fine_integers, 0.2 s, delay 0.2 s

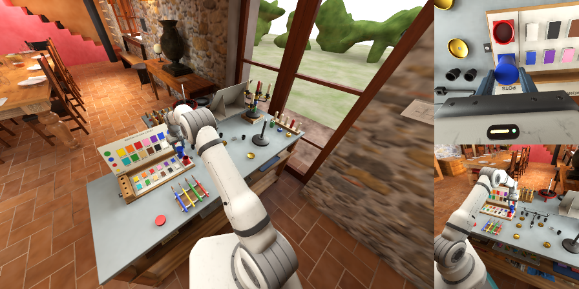R 688 278 98, 1 -1 -100, -49 87 -1, 46. Base. Camera 5 138 745, 72 -11 -68, -15 -99 0
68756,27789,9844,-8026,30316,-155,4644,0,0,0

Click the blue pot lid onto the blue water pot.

68692,27811,8440,-8027,30322,-156,3647,-7,0,-1
